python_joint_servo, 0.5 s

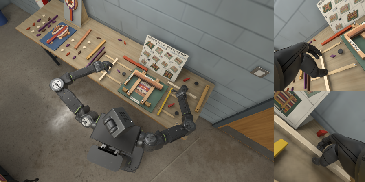R joints 65 51 -81 76 37 -44 60, 662 -356 16, 17 -4 -99, 96 -23 17, 25, tips 13 20 105, 20 58 105, 6 58 105, -9 34 56, -18 33 50. L joints 128 67 -122 115 76 -62 51, 523 290 230, 0 0 -100, -100 1 0, 41, tips 13 -13 104, 20 -66 105, 5 -66 105, -9 -34 55, -18 -32 50. Torso joints 736. Base. Camera -35 -171 1355, 37 14 -92, 35 -94 0
right.servo_j([1.134, 0.894, -1.405, 1.325, 0.638, -0.769, 1.049])
right.gripper.move(0.025)
right.move_thumb(0.013, 0.020, 0.105)
right.move_index(0.020, 0.058, 0.105)
right.move_middle(0.006, 0.058, 0.105)
right.move_ring(-0.009, 0.034, 0.056)
right.move_little(-0.018, 0.033, 0.050)
left.servo_j([2.239, 1.169, -2.130, 2.004, 1.334, -1.079, 0.886])
left.gripper.move(0.041)
left.move_thumb(0.013, -0.013, 0.104)
left.move_index(0.020, -0.066, 0.105)
left.move_middle(0.005, -0.066, 0.105)
left.move_ring(-0.009, -0.034, 0.055)
left.move_little(-0.018, -0.032, 0.050)
torso.move(0.736)
base.move(0.000, 0.000, 0.000)

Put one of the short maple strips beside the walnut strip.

right.servo_j([1.128, 0.897, -1.404, 1.326, 0.631, -0.762, 1.056])
right.gripper.move(0.001)
right.move_thumb(0.015, 0.042, 0.098)
right.move_index(0.019, 0.046, 0.103)
right.move_middle(0.005, 0.049, 0.101)
right.move_ring(-0.008, 0.034, 0.052)
right.move_little(-0.017, 0.033, 0.047)
left.gripper.move(0.040)
left.move_middle(0.005, -0.065, 0.105)
left.move_little(-0.018, -0.032, 0.049)
